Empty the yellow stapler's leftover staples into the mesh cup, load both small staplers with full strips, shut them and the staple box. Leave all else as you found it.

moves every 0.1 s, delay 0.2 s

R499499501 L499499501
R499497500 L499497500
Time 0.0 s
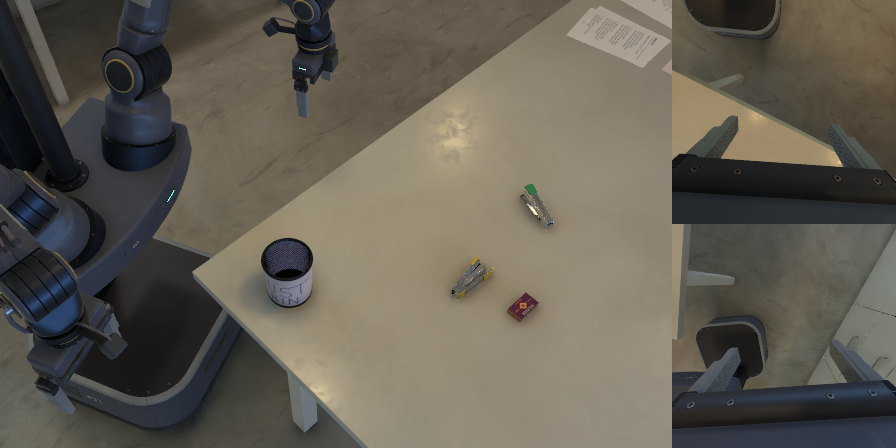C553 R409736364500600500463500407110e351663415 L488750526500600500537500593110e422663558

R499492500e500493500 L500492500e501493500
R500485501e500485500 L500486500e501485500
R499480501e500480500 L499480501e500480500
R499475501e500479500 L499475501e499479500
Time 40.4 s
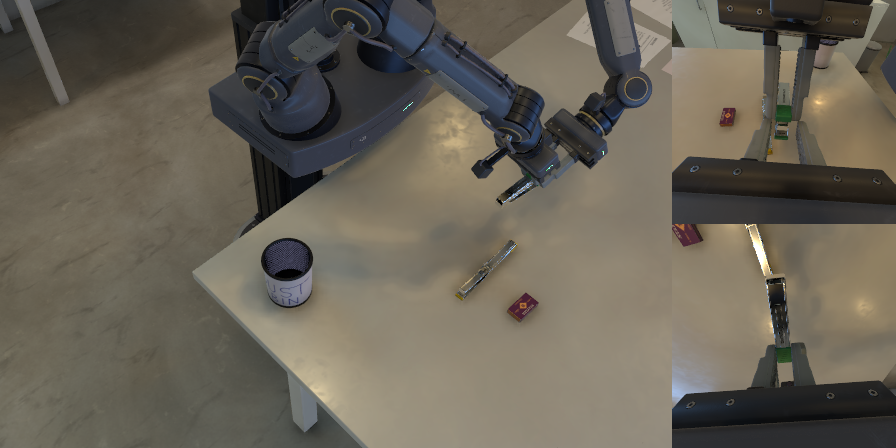C553 R589746467534591524442500582017e507645463 L590749468428547449443500582030e611668552

L499499500499500500470
hold
hold
hold
hold
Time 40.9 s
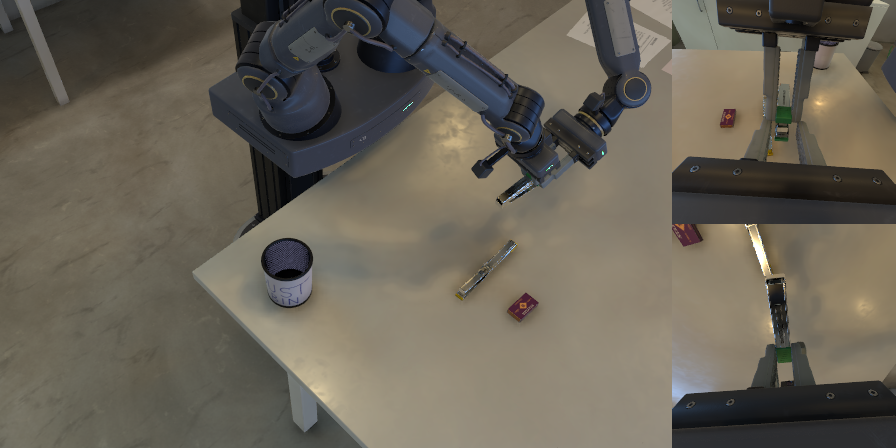C553 R589746467534591524442500582017e507645463 L590749468428547449442500582023e611668552

hold
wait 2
R499497499501501498500
R499494499502501495500 L499499502499500501500
R499490499505500492500 L501500502498500503500
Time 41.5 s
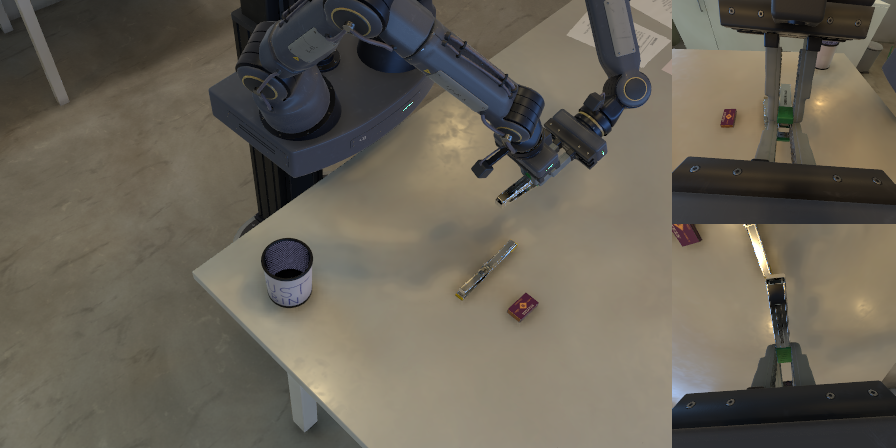C553 R589746467534591525442500582017e507645463 L590749468428547449442500582015e611668552

R499486499508500488500 L502501504498500504500
R498481499511500483500 L504503504497500504500
R497475498514500480500 L505505505496500505500
R495470497516500477500e451528454 L507507506496499506500
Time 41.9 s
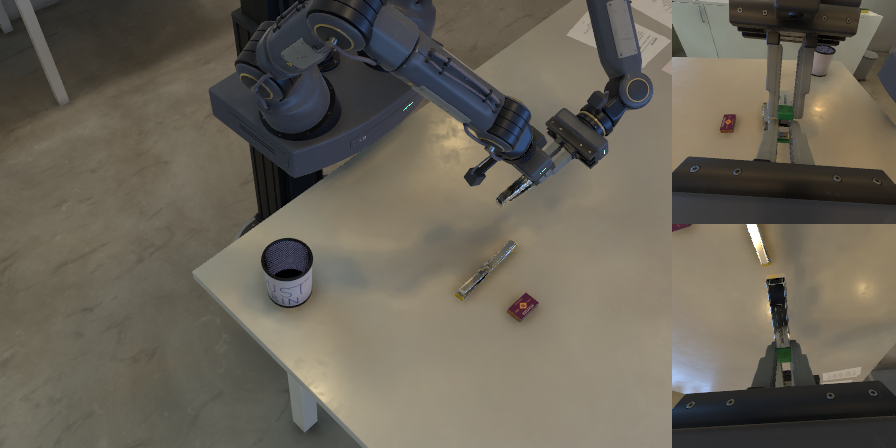C553 R589743467546583533442500582017e501646457 L590747468425540448443500582013e612670553

R493475495517500476500e450540452 L504501504495500508500
R492479494516500476500e454550456 L505500504495500507500
R491480494516500476500 L505500505494500508500
R490482494516500476500 L504499505494500508500
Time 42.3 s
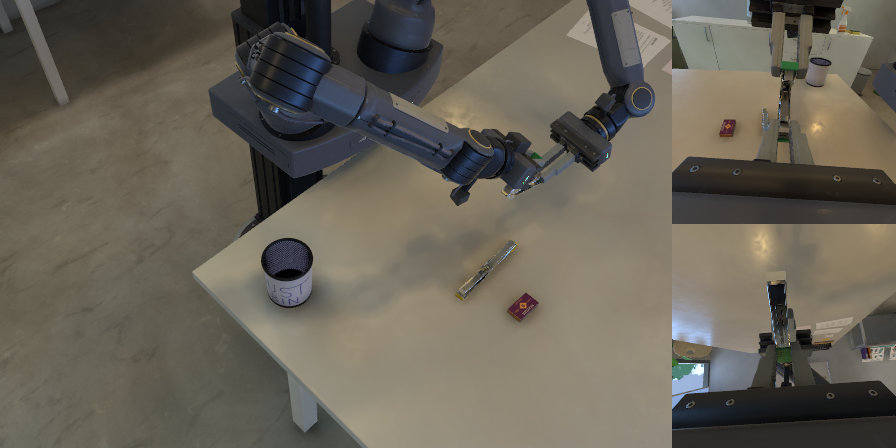C553 R587733466570551550442500582017e482658438 L593749470422528445442500582012e616677555

R489484493517500476500 L504499504494500508500
R489486493517501475500 L504499504494500508500
R488488493517501475500 L504499504494500509500
R488490492516500476500 L503499503494500508500
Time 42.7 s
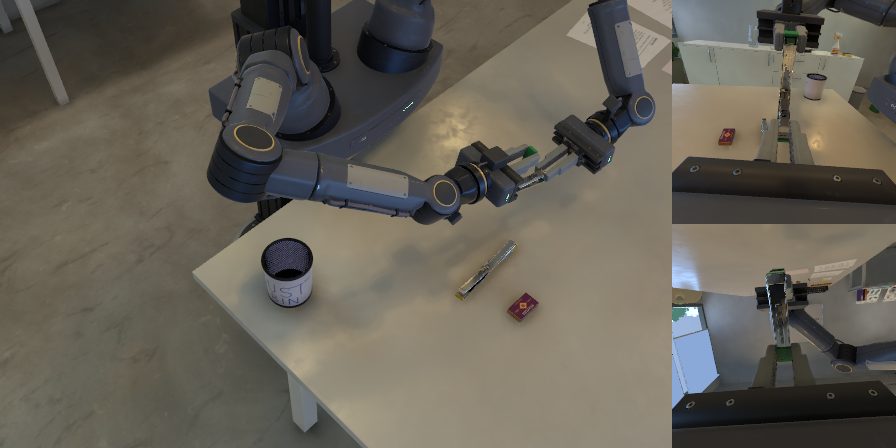C553 R583726463581510558442500582017e465687423 L595749471419514443443500582012e619685557

R489493493515500477500 L503499503494500508500
R492496495512500483500 L502499503495500506500
R494498497508500489500 L501499503497500504500
R497498499504501494500
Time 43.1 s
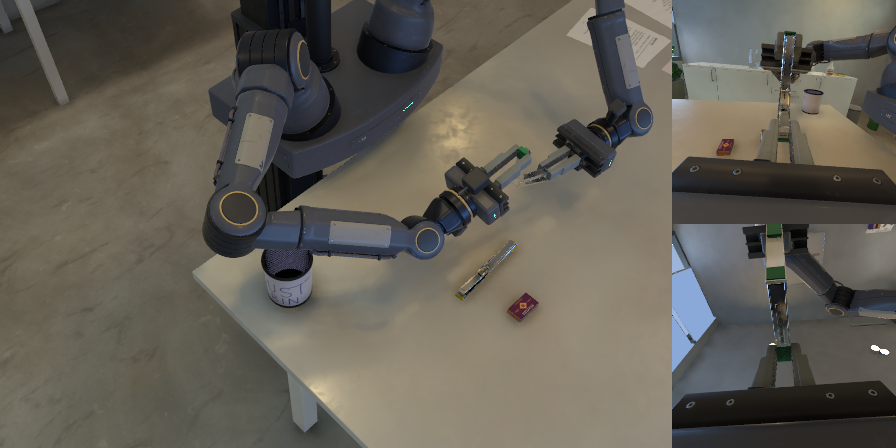C553 R579723460577468555442500582017e457719421 L596749472418500443443500582012e622693558

R499499500
hold
hold
R499499500500500500519
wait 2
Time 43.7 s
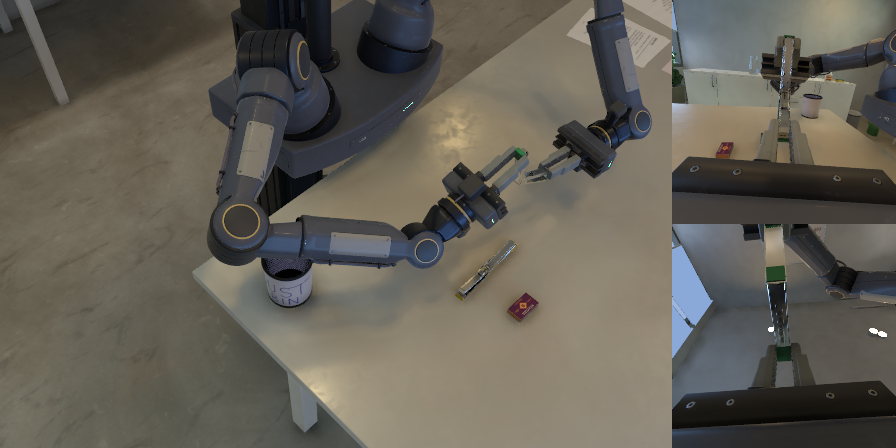C553 R578722459575459553442500582017e458728423 L596749473418497443443500582012e622696558

hold
hold
hold
R497501500
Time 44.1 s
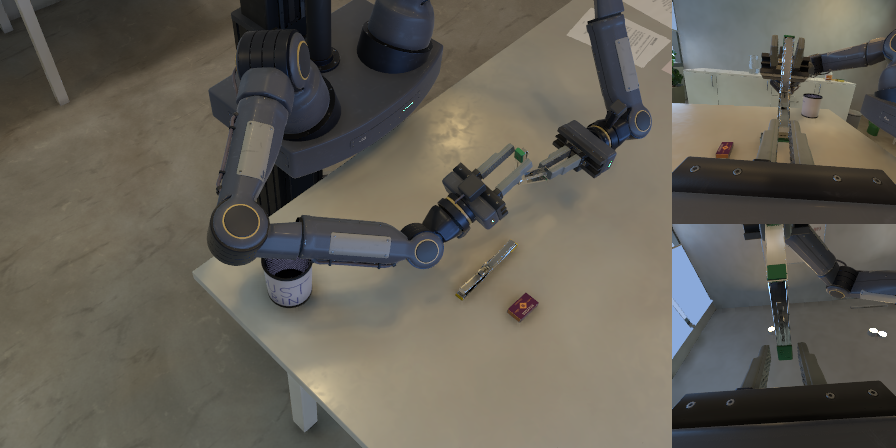C553 R577722459575459553442500582036e458728423 L596749473418497443443500582012e622696558

R492504496
R485508491496501500500 L501500503500499499500
R479513485490503500503e479494503 L505501507502499497500
R480516483480506499500e480487502 L511508515506497493500
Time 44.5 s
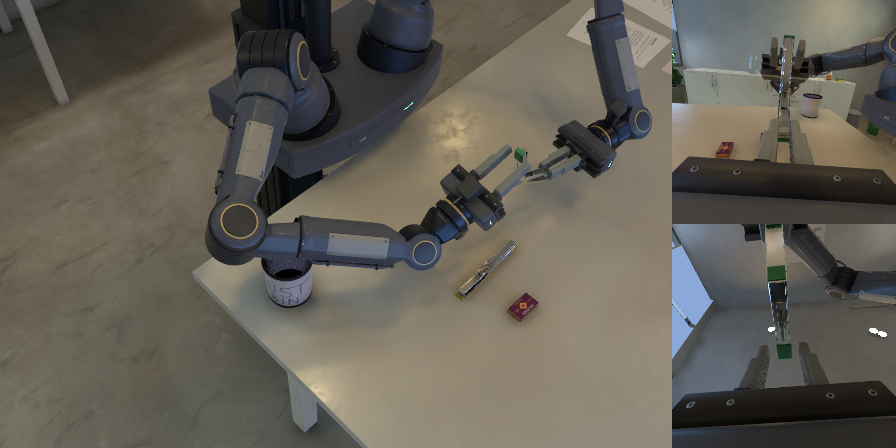C553 R576723458575459553442500582036e456728423 L596749473418497443443500582012e622696558

R487517484469508498500e485475499 L517520523510494487500
R494517486461507498500e490471498 L521536528514492483500
R500516487458505498500e498470497 L520551526517492481500e498487509
R503515487457503497500 L516557520515493482500e500499502
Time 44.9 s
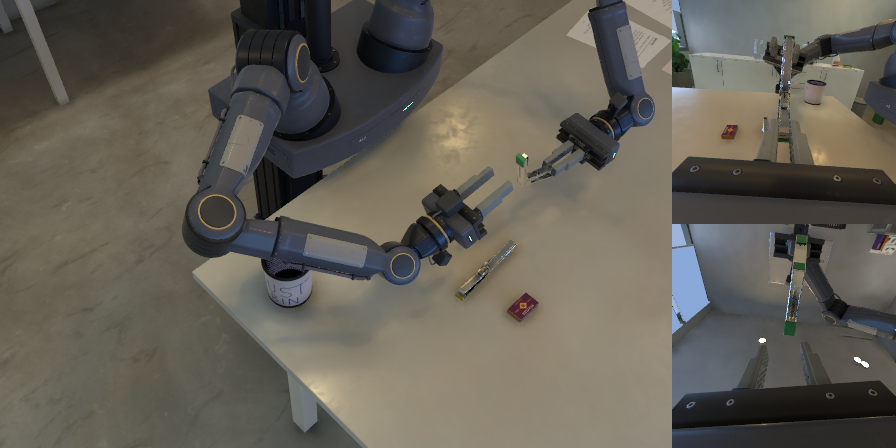C553 R569730451579474556450525583039e448721423 L601753479422511439438500579012e622690563

R505514488459500497500 L511552512511495486500e501507497
R507515488458497497500 L506542507507496491500
R508515488458494498500 L501527503503498495500
R508514488459491498500 L500515501
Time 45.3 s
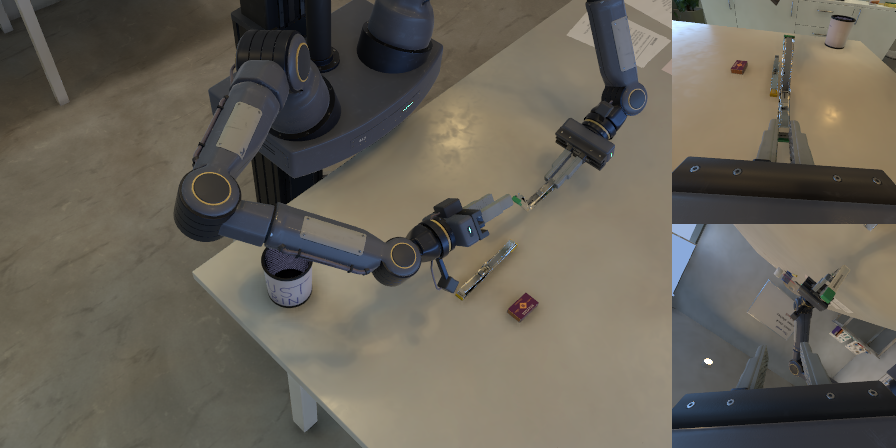C553 R570737445581507558456572553039e448709422 L608776487435542437430500572012e622688565

R509515488459488498500 L500508501
R510516488459484499500 L500504501
R510516488459481500500
R509515488462479501500 L499500500501500500500
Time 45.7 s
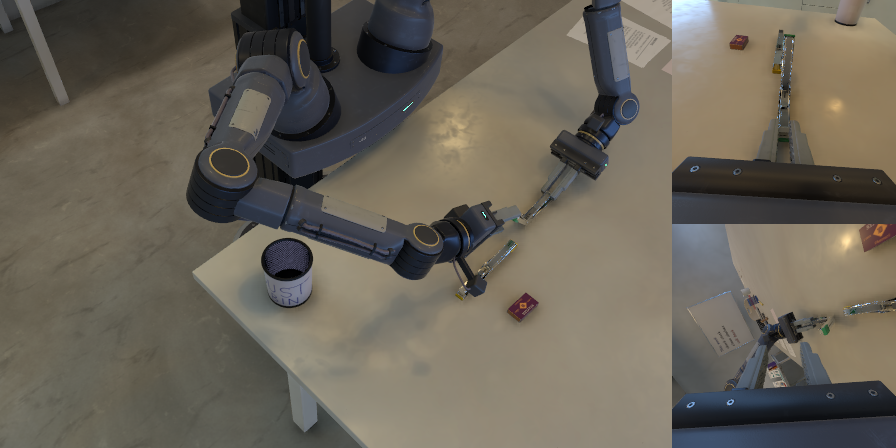C553 R574744439575539554457590494039e457696422 L609785488438547437429501570012e622693564

R509515488463477502500
R510515488465475504500
R509515488467473505500
R509516489470471506500e538496506
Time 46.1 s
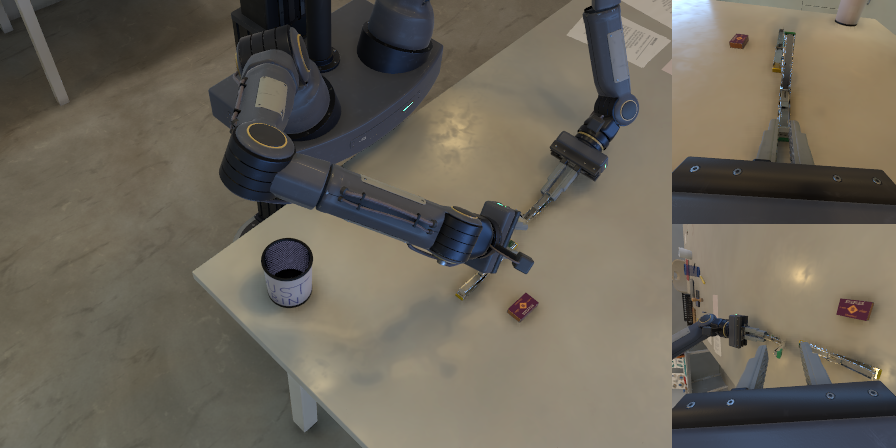C553 R578751434559569543470568433039e471685423 L609785488438547437429500570012e622693564

R508516489472469507500
R508516490475468509500
R507517490477467510500
R506520491479466512500
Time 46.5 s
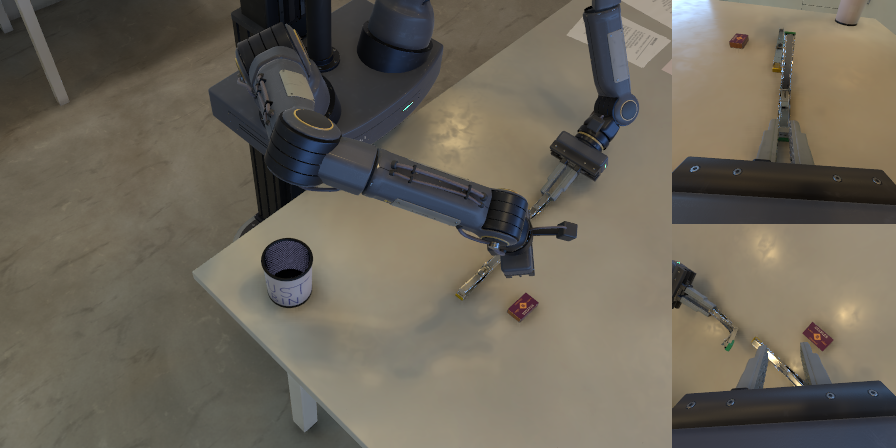C553 R583758428536589527504527404039e487682426 L609785488438547437429500570012e623693563

R504522492482466513500
R503520494485470513500
R500514496490479509500
R499508498494487505500
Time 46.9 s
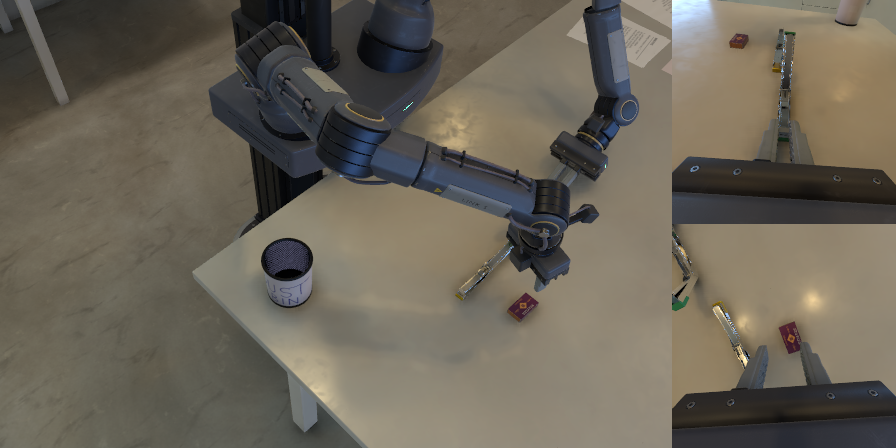C553 R586767424510599509551502414039e506685432 L609785488438547437429500570012e623693563

R499504499
hold
hold
hold
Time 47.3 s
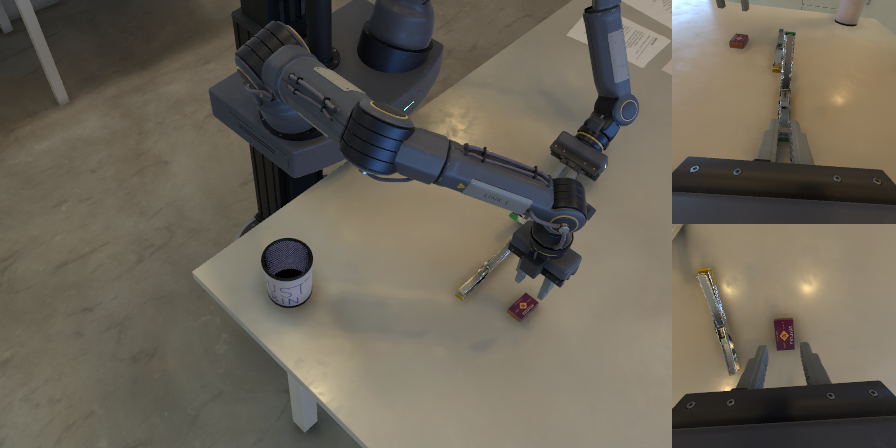C553 R586771423500600500569500427039e512687435 L609785488438547437429500570012e623693563

L499500501500500500518
hold
hold
R499499501500500501500
hold
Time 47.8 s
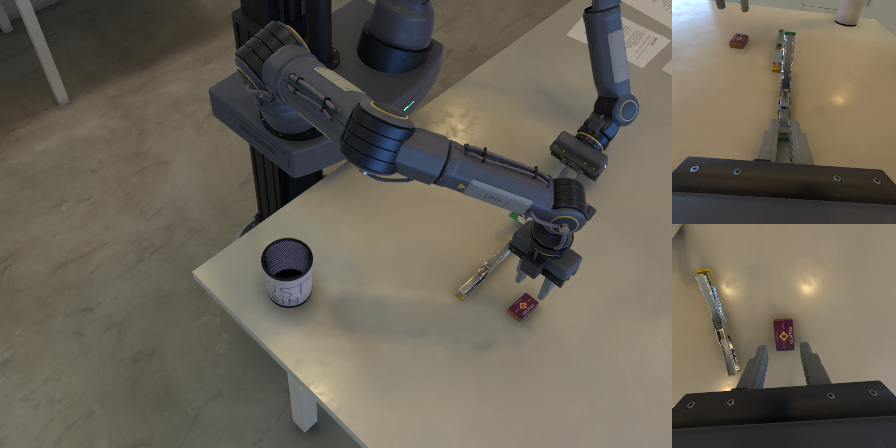C553 R586772423500600500568499427039e513687435 L609785488438546437429500570012e623693564

R499499501500500500500
R498504500 L501497501
R498511500 L504495505
R499520500e504516498 L509491509
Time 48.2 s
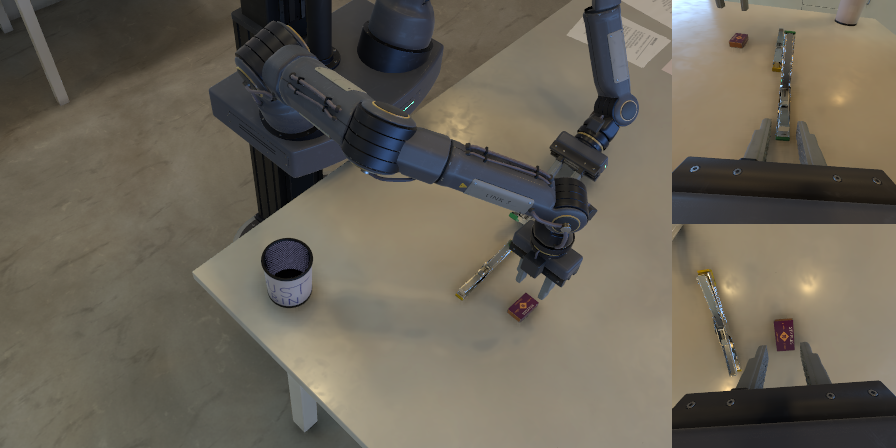C553 R586771423500600500568500427039e513687435 L609786488438547437429500570030e623693564

R499527500e505522497 L512484513
R499529500 L512481513
R499524500 L507485509
R499518500 L503492505
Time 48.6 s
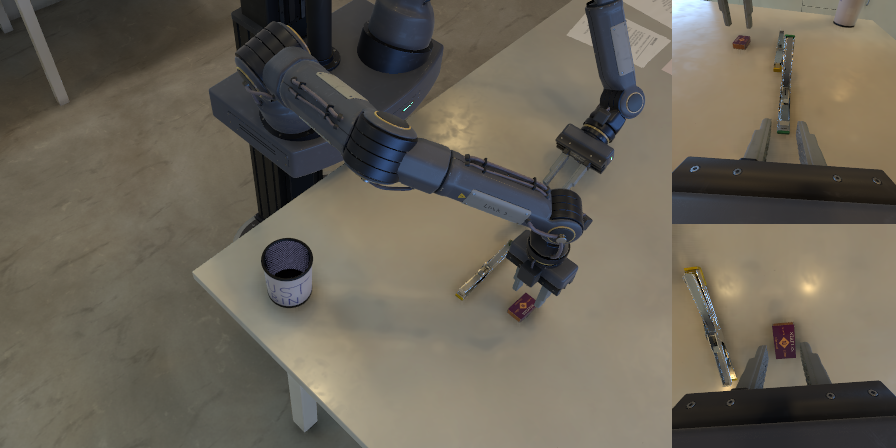C553 R586780423499600500568500427039e514693434 L613782492438547437429500570030e622690566

R499511500
R499505500
R499502500
hold
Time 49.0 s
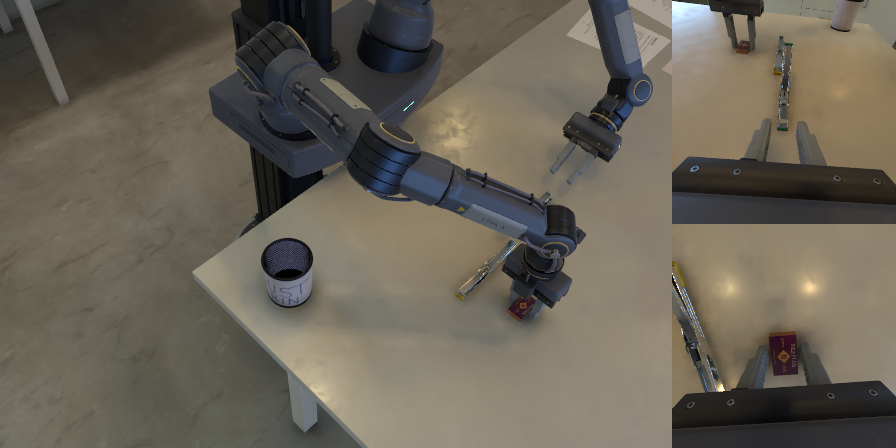C553 R586788423500600500568500427039e515698434 L615778494438547437429500570030e622687568

hold
R499499501500500500497
R499499501500500500496
hold
R499499500500500500497
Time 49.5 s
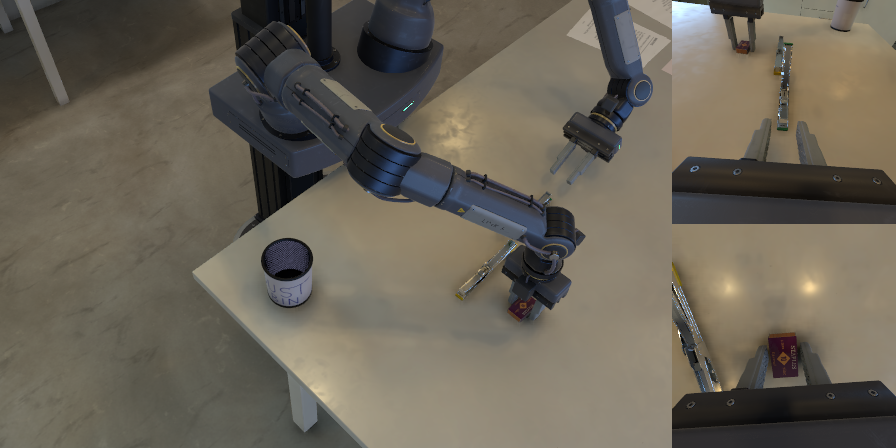C553 R586789422500600500568500427039e515698434 L615778494438547437429500570030e622687568

hold
R499499500500500499497
hold
hold
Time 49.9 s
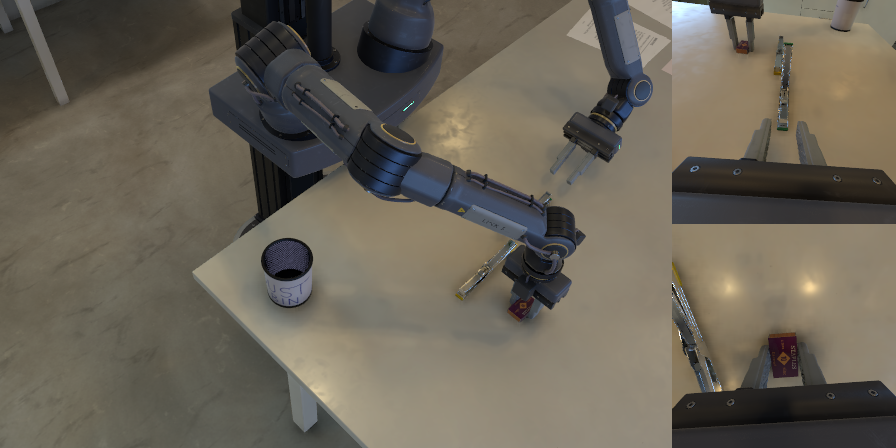C553 R586789423500600500568500427032e516698434 L615778494438547437429500570030e622687568

hold
hold
R499493501 L501491504501500499497
R498485502500499500500 L502481506502499498496
R497473506 L495469504502498497500
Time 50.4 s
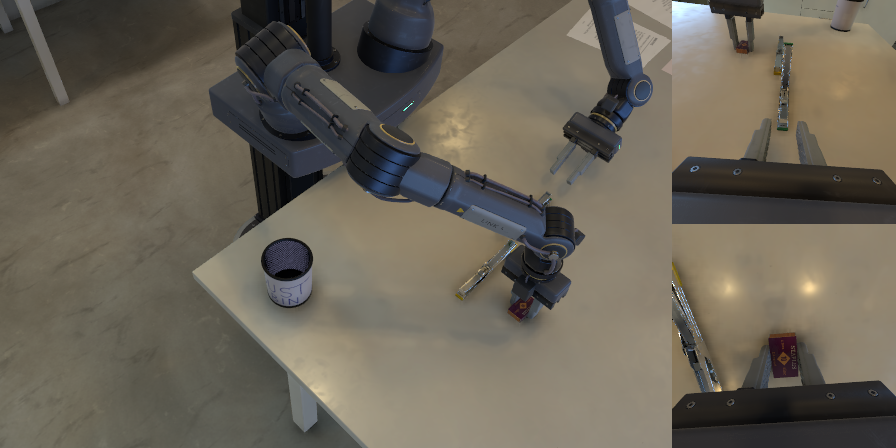C553 R586789422500600500568500427030e515698434 L615778494438547437429500570030e622687568

R496464511500499500500 L486459500503498497500
R493459523500498500500 L476455491504498496500
R489460533500497500500 L468457483504497496497
R487463540501497500500e487470504 L462462477503498497500
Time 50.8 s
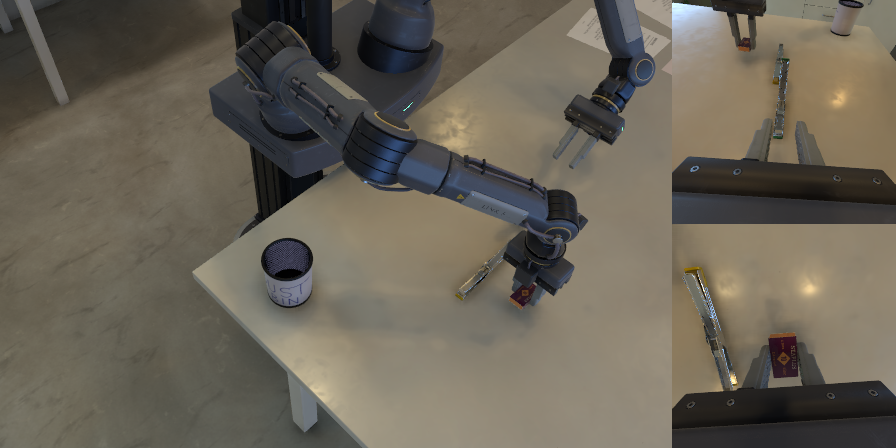C553 R586778425500600500569499428030e513690434 L613765495441551438427500569026e617673571

R486465545501496501500e488472506 L459465473503498497497
R485467546500496501500e490473508 L459472470503498497500
R486465546500496500500e490471511 L461477469503498498497
R487464539501497500500e491473511 L469485474502499499500
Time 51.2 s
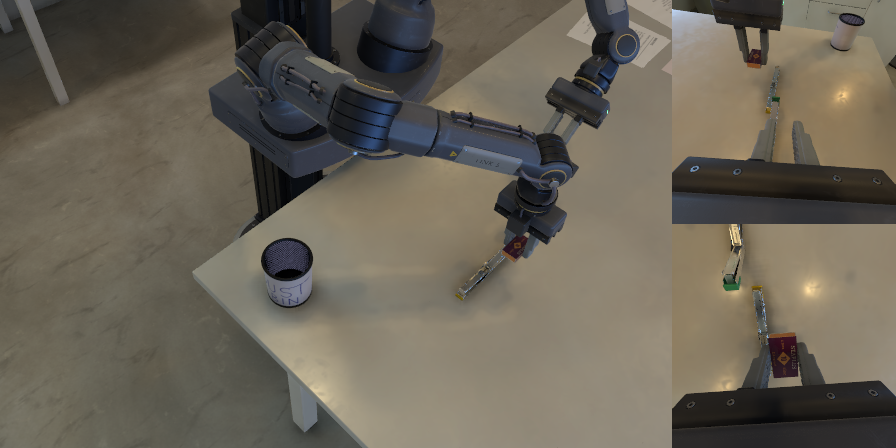C553 R580762441500600500573500431030e507675436 L598748486447558439425500566020e606656569

R490462532501497500500e492477511 L478491481501499499497
R493469521e494484508 L489496490
R496479511500499501500 L496498497500500499497
R499489505
